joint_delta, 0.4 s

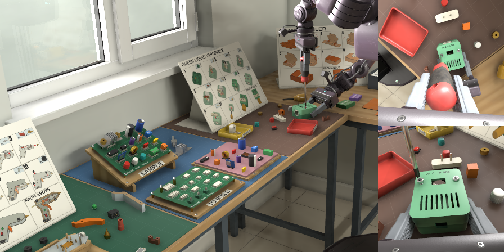R joints 61 46 -121 85 13 25 -125, 454 -67 758, 20 87 -45, 97 -23 -1, 66. L joints 116 3 -120 97 -58 23 60, 440 -27 956, -1 0 -100, 83 -55 -1, 33. Torso joints 742. Base. Camera -827 1508 1478, 75 -56 -36, -62 -78 -6

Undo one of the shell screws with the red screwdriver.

R500500500501500500500490 L563458428509602545044490 B500500500
